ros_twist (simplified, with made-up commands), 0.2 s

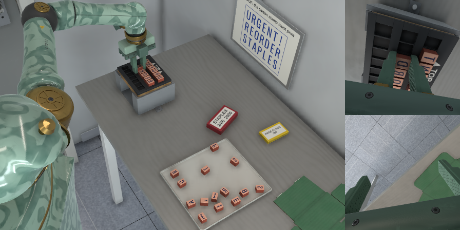R 467 -229 262, 0 0 -100, 0 100 0, 110. L 235 691 105, 2 -2 -100, 82 57 1, 21. Base. Camera 365 -373 1066, -1 66 -75, 100 2 0

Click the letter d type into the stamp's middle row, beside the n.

right_twist: {linear: {x: 0.000, y: 0.000, z: 0.000}, angular: {x: 0.00, y: 0.00, z: 0.00}}
right_gripper: {position: 0.110}
left_twist: {linear: {x: 0.010, y: -0.002, z: 0.000}, angular: {x: 0.00, y: 0.01, z: -0.13}}
left_gripper: {position: 0.000}
cmd_vel: {linear: {x: 0.000, y: 0.000}, angular: {z: 0.00}}
